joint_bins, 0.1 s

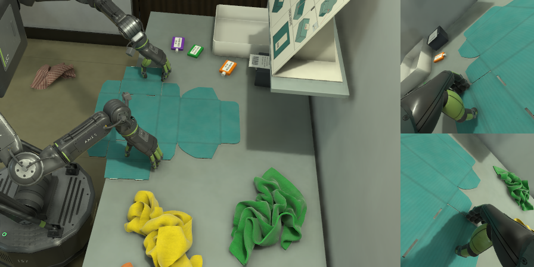R joints 45 36 -46 96 40 -86 40, 520 -197 824, -23 -1 -97, 97 1 -23, 73, tips 15 3 125, 21 92 125, 4 90 125, -12 92 122, -27 93 108. L joints 57 47 -70 102 43 -70 55, 522 209 818, -10 -1 -100, -100 0 10, 52, tips 15 -13 124, 21 -80 126, 4 -80 125, -12 -81 122, -28 -83 109. Torso joints 394. Base. Camera 700 -1185 2028, 1 68 -74, 100 4 4

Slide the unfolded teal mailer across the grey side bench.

128 128 128 128 128 128 128 191 128 128 128 128 128 128 128 128 128 128 128 128 128 128 128 128 128 128 128 128 128 128 141 128 128 128 128 128 128 128 128 128 128 128 128 128 128 128 128 126 134 126
